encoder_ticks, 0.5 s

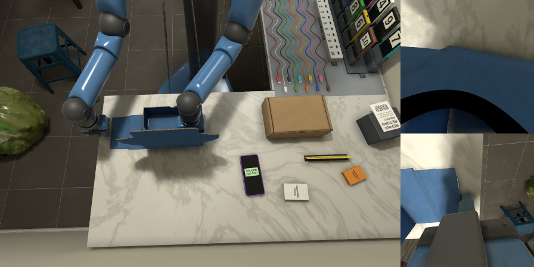R joints 5 20 72 0 -91 -25, 553 -256 12, 0 0 -100, 35 -94 0, 0. L joints -19 7 89 -6 -88 34, 496 93 17, 17 4 -98, 26 -96 0, 0. Torso joints 727. Base. Camera 741 185 857, -30 -7 -95, -21 98 -1
2104,2274,2863,2050,1008,1760,0,1829,2132,3061,1985,1044,2439,0,727,0,0,2048

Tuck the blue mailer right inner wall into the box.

2091,2257,2889,2056,1016,1775,0,1829,2131,3038,1985,1070,2440,3,726,0,0,2048
